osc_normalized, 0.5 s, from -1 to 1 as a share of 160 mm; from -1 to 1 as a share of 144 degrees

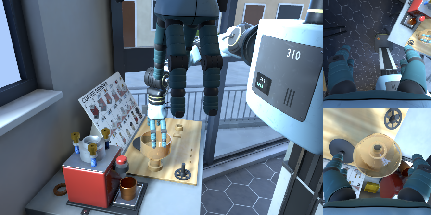R 340 -301 152, -1 0 -100, 3 100 0, 112, tips 19 -78 124, 19 79 123, -19 81 122, -19 -80 123. L 383 152 506, 0 0 -100, 0 -100 0, 112, tips 19 66 131, 19 -66 131, -19 -66 131, -19 66 131. Base. Camera 460 435 605, -17 -89 -42, -98 17 3

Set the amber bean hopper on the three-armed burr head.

[0.004, 0.002, -0.106, 0.000, 0.000, 0.000, -1.00, 0.000, 0.030, 0.016, 0.000, -0.041, 0.018, 0.000, -0.045, 0.019, 0.000, 0.041, 0.018, 0.000, 0.000, 0.000, 0.000, 0.000, 0.000, -1.00, 0.000, 0.000, 0.000, 0.000, 0.000, 0.000, 0.000, 0.000, 0.000, 0.000, 0.000, 0.000, 0.000, 0.000, 0.000]
